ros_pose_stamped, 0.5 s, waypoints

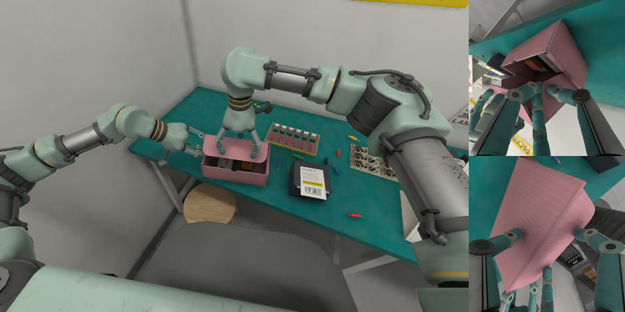R 488 59 968, -1 -1 -100, -100 -1 1, 91, tips 0 -53 147, 46 30 146, -45 27 146. L 500 178 929, 35 -65 -68, 22 76 -62, 10, tips 0 10 146, 11 -5 148, 9 -15 141. Base. Head 9 49. Camera 100 15 1375, 64 10 -76, 15 -99 0
right_pose: {position: {x: 0.4885, y: 0.0590, z: 0.9677}, orientation: {x: 0.711, y: -0.704, z: -0.001, w: 0.005}}
right_gripper: {position: 0.0911}
right_thumb: {thumb_x: 0.0000, thumb_y: -0.0525, thumb_z: 0.1466}
right_index: {index_x: 0.0464, index_y: 0.0299, index_z: 0.1464}
right_middle: {middle_x: -0.0454, middle_y: 0.0273, middle_z: 0.1463}
left_pose: {position: {x: 0.4997, y: 0.1783, z: 0.9287}, orientation: {x: 0.041, y: 0.914, z: -0.347, w: 0.205}}
left_gripper: {position: 0.0102}
left_thumb: {thumb_x: 0.0000, thumb_y: 0.0097, thumb_z: 0.1462}
left_index: {index_x: 0.0112, index_y: -0.0046, index_z: 0.1483}
left_middle: {middle_x: 0.0093, middle_y: -0.0149, middle_z: 0.1410}
base: {forward: 0.0000, left: 0.0000, turn_left: 0.000}
head: {pan: 0.151, tilt: 0.862}

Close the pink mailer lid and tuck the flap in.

right_pose: {position: {x: 0.4907, y: 0.0581, z: 0.9632}, orientation: {x: 0.710, y: -0.704, z: -0.001, w: 0.000}}
right_gripper: {position: 0.0870}
right_thumb: {thumb_x: 0.0000, thumb_y: -0.0533, thumb_z: 0.1467}
right_index: {index_x: 0.0444, index_y: 0.0227, index_z: 0.1466}
right_middle: {middle_x: -0.0453, middle_y: 0.0246, middle_z: 0.1467}
left_pose: {position: {x: 0.4941, y: 0.1762, z: 0.9263}, orientation: {x: 0.039, y: 0.916, z: -0.352, w: 0.186}}
left_gripper: {position: 0.0151}
left_thumb: {thumb_x: 0.0000, thumb_y: 0.0138, thumb_z: 0.1457}
left_index: {index_x: 0.0149, index_y: -0.0069, index_z: 0.1480}
left_middle: {middle_x: 0.0058, middle_y: -0.0170, middle_z: 0.1409}
